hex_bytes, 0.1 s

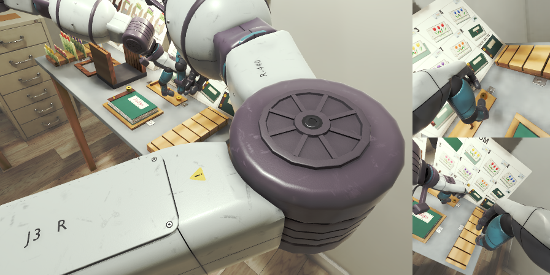R -31 387 601, -24 94 -24, 65 34 68, 14, tips 21 40 153, 34 75 154, 10 75 155. L -72 551 796, 1 100 -1, -96 1 -28, 17, tips 24 -32 133, 26 -85 136, 9 -55 92. Base. Camera 578, 4 69 72, 100 -6 0

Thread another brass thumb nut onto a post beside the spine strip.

800800800800800800E238008008008008008008008008007FF801832800800800DA8800800800800800800800800800800800800
